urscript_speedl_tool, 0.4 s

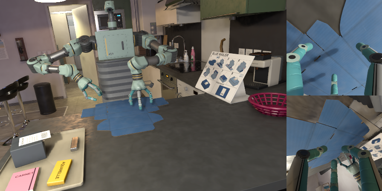R -322 364 1233, 67 73 -13, 74 -64 21, 44, tips 0 -30 147, 26 15 147, -26 14 147. L -48 408 1137, 4 100 -6, -3 -6 -100, 125, tips 0 71 147, 60 -35 146, -61 -35 146. Base. Camera 451, -3 30 95, 100 9 0

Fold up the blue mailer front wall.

speedl(in_tool([0.183, 0.032, 0.035, -0.77, -0.02, 0.73]), a=5) # right
rq_move(175) # right
set_thumb([0.000, 0.000, 0.000]) # right
set_index([0.000, 0.000, 0.000]) # right
set_middle([0.000, 0.000, 0.000]) # right
speedl(in_tool([-0.081, -0.024, 0.034, 0.08, -0.06, -0.41]), a=5) # left
rq_move(31) # left
set_thumb([0.000, 0.000, 0.000]) # left
set_index([0.000, 0.000, 0.000]) # left
set_middle([0.000, 0.000, 0.000]) # left
set_base([0.000, 0.000, 0.000])
